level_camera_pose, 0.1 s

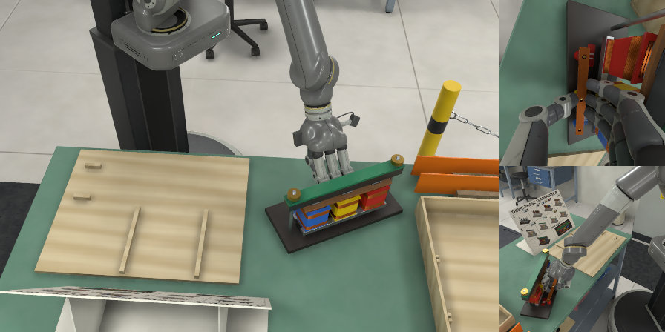R 188 945 781, 16 91 -38, 36 -41 -84, 10, tips 0 -18 175, 30 15 177, 0 15 178, -30 15 178. Base. Camera 1795, 1 75 66, 100 -1 0
R547736445516591462536459416010t500500500i500500500m500500500r500500500 B500500500

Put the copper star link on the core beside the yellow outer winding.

R547737445516591462536459416000t500525488i500485494m500484493r500485494
